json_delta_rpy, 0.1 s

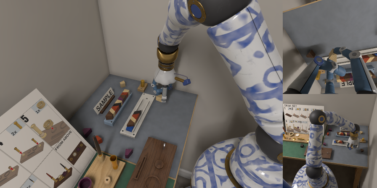R 315 -321 70, 0 -1 -100, 87 50 0, 31, tips 0 28 102, 18 10 146, -18 11 146. Base. Camera 348 259 606, 8 -73 -67, -100 -9 -2

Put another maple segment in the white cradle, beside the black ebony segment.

{"arm": {"position": {"x": 21.4, "y": 6.9, "z": 4.4}, "rotation": {"roll": -0.1, "pitch": -0.1, "yaw": 9.6}, "grip": 0.11}}
